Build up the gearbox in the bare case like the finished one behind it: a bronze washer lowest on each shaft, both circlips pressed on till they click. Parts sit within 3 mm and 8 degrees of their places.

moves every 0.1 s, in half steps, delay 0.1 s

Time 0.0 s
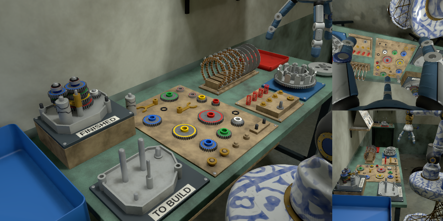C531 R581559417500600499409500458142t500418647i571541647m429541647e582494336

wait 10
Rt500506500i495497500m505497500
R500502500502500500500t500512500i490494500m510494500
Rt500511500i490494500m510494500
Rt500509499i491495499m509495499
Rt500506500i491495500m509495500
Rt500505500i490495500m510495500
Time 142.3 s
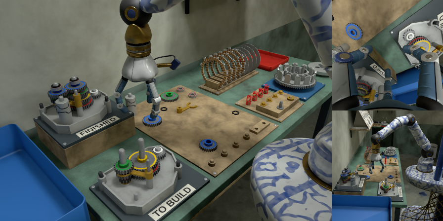C531 R483602417499600500464499407077t500453647i540523646m460524646e556508398

R527518604
R527520604
R525522604502500498500
R525522602
R527524602
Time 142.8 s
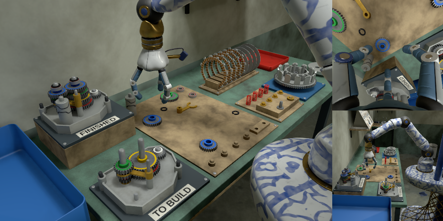C531 R489608446500600500464500407077t500453647i540523646m460524646e557515411

R527526604
R525528602
R526530600
R526534598
R524538594
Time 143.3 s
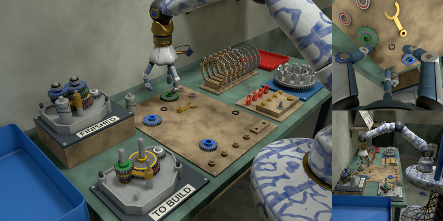C531 R496616475500600499464500407077t500453647i540523646m460524646e557527425

R517540573
R512538550
R505522523
hold
hold
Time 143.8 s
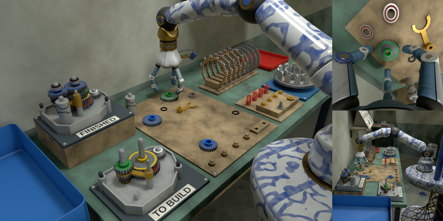C531 R499624489500600500464500407077t500453647i540523646m460524646e556541434

hold
R498514500
R498526500
R498530500
R500528498t500503500i498499500m502498500
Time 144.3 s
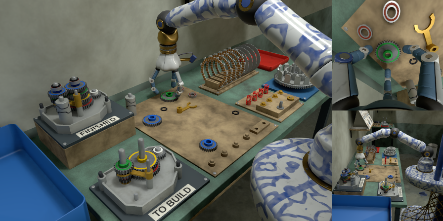C531 R499628489500600500464500407077t500453647i540523646m460524646e555542435

R500522498t500505500i496498500m504497500
R500514500t500505500
Rt500505500i496498500m504498500
R500502500t500505500i496497500m504498500
Rt500505500i496497500m504498500
Rt500500499i496497500m504498500
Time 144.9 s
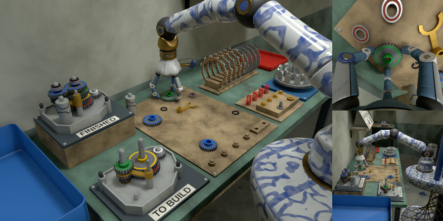C531 R499632489500600500464500407065t500460647i536521647m465520647e555544436

Rt500503499i497498499
Rt500509498i490494498m509494498
Rt500515496i483491495m516491495
Rt500516496i481489495m518489494
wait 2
R500480498
R499458492
R496442469
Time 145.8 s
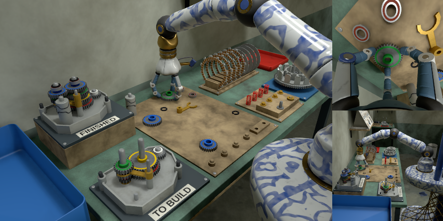C531 R499630489500600500464500407061t500462646i534520646m467519646e555543435

R489436442
R486440422500502500500
R483450409
R484456403498502500500
R483460399498502500500
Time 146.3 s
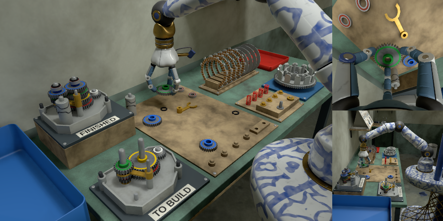C531 R496615470500600501463501407061t500462646i534520647m467519646e557526425

R483466399498504500500
R481468397
R483470397
R483472397498502500500
R481474397
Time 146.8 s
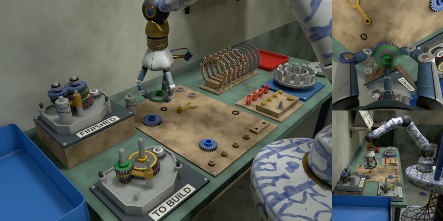C531 R492607441500600501461500408061t500462646i534520647m467519646e559513411

R481476397500502500500
R483478395500502500500
R483480395498502500500
R481482397498502500500
R481482397498502500500
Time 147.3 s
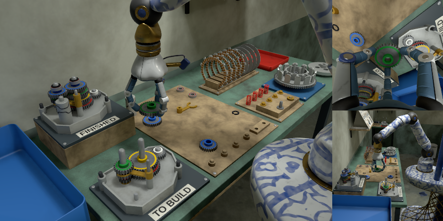C531 R487601413500600501459501409061t500462646i534520647m467519646e560506397

R483486395498502500500i483488494m518490494
R485490399
R486498418
R489504440
R494504469
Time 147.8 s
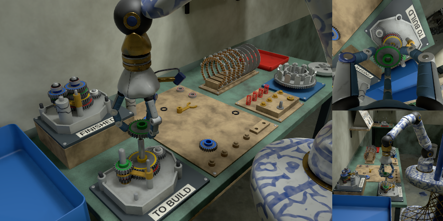C531 R483599387500600501458501409061t500462646i534520646m467519646e558504388

hold
hold
hold
R500506500
R500514500
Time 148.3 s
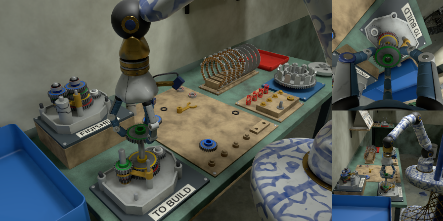C531 R483600384500600500458500409061t500462646i534520646m467519646e557504387

R500516500
R500518500
R500530500e486506498
R500544500
R500550500
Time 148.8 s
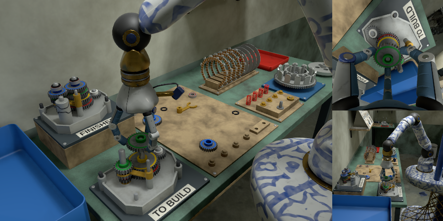C531 R483607384500600500458500409061t500462646i534519646m467519646e555505388

R500546502500502500500
R502530500
R502514500
R500504500i482489494m517488495
hold
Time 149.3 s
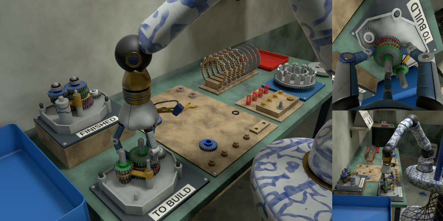C531 R483616384500600500457500410061t500462646i534519646m467519646e550508389

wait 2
Rt500507499i491494498m509494498
R500498500t500500499i500499500m501500500
R500496500t500499500i501500500m499501500
R502492500t500499500i501501500m499501500
R502476500t500498500i501501500m498501500
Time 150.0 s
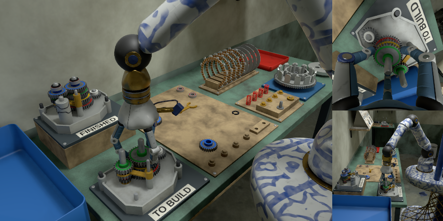C531 R483616384500600500457500409065t500460646i536520647m465520647e550508389

R500456500t500498500i502501500m498501500
R500438500t500496500i503502500m496502500
R503436504
R511458528t500497500i502501500
R517486555500498500500t500503500i497498500m503498500
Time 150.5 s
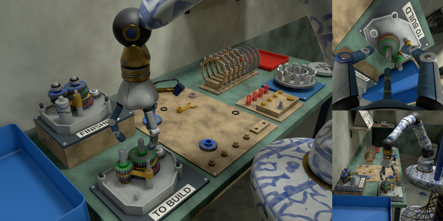C531 R483603385500600500457500409072t500456646i538522647m462522647e556505387

R526504580t500509500i492495500m509495500
R532512595500498500500t500512500i490494500m511494500
R536516601t500512500i489494500m511494500
R535516603500498500500t500512500i489494500m511494500
R535518601502496498500t500501500i498499499m502499499
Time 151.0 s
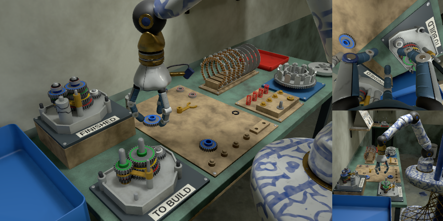C531 R491605409499600500459499409047t500469646i528516647m473516647e561504394

R534520601t500506498i492495497m509495497
R534522601502498500500t500504500i497498500m504498500
R536524599500498500500t500504501m503498501
R536526599500496500500t500502501i499499501m501500501
R534528599t500504499i495497498m506497498
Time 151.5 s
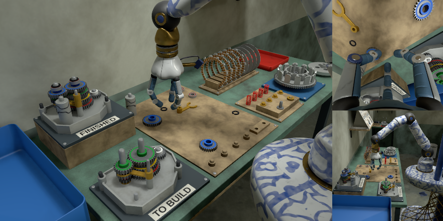C531 R500611437500600499462499408032t500476647i521512646m480512647e564508405

R534532599502498500500t500501500i499499500m501500500
R531536591502498500500m499500500
R523540570
R516538546
R509524523
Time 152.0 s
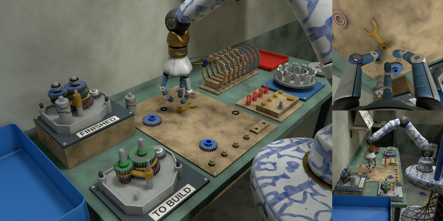C531 R507621460500600499464499407029t500477647i520511646m480511646e564516419

hold
hold
hold
hold
hold
R500512500
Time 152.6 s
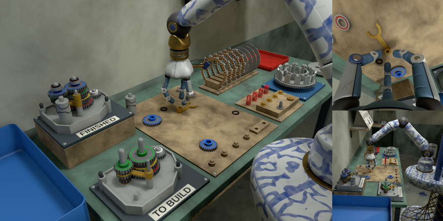C531 R508623462500600500464500407030t500477647i520511646m480511646e564518421

R500526500
R502530500
R502528500t500503500i498499500m502499500
R500522500t500505500i496498500m504498500
R500514500t500505500
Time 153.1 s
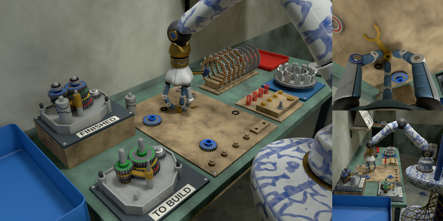C531 R508629462500600500464500407028t500478647i519511646m481511646e563520423

R500508500t500505500i496498500m504498500
Rt500505500i496498500m504498500
Rt500505500i496498500m504498500
Rt500505500i496498500m504498500
Rt500501499i499499499m501500499
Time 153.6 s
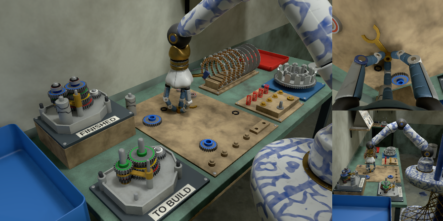C531 R508631462500600500464500407016t500486647i514509647m486508647e562521423

Rt500508496i490494495m509494495
Rt500515491i482489488m518489488
Rt500519489i476486484m523486484
R500496500
R500480498i478487485m522487485
R499460494500498500500
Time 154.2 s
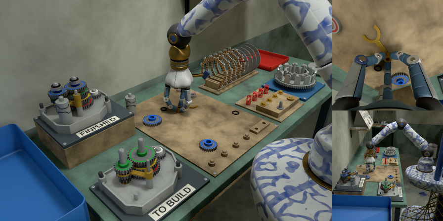C531 R508631462500600500464500407012t500487646i512508646m487508645e562521423

R495448475500492500500
R490444454500488500500
R484446433500480500500
R480450419500472500500
R479458413500468500500
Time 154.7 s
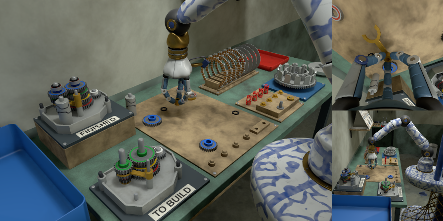C531 R506618453499600500473500404012t500487646i512508646m487508645e565513415

R479462411500464498500
R479466409498464498500
R478470406498464500500
R477472408498464500500
R478474406498464500500
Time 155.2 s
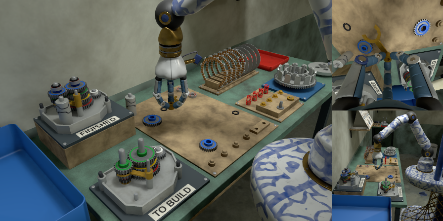C531 R501607428500600501506501400012t500487646i512508646m487508645e568505403

R478476406498464500500
R478476406500464500500
R480480407500464500500i479486486
R478482404498466500500
R478482404498466500500e487496472
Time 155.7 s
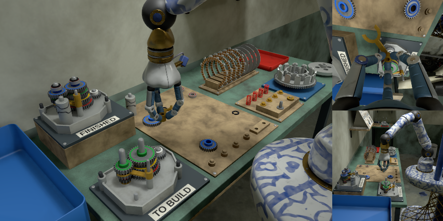C531 R495601402500600501540501408012t500487646i512508646m487508645e568501394

R478484406500464500500
R478488406500468500500
R479492411498474500500
R483500427498482500500
R488506448498490500500
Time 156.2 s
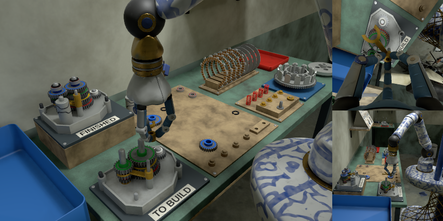C531 R489597376500600501566501425012t500487646i512507646m487508645e563502388

R495506475
R499502494500498500500
hold
R500498500500500502500
Ri479486485m521486486
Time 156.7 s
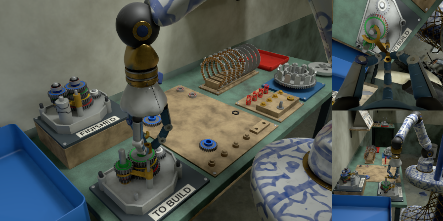C531 R488599369500600500570500428012t500487646i512507646m487508645e560503387

hold
R500502502
R500510502500498500500
R501520504500494500500
R502524502
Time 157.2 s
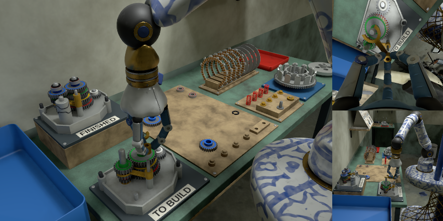C531 R488599369500600500570500428012t500487646i512507646m487507645e560503388

R500522500
R500516500
R500510502
R500508500
R500508500
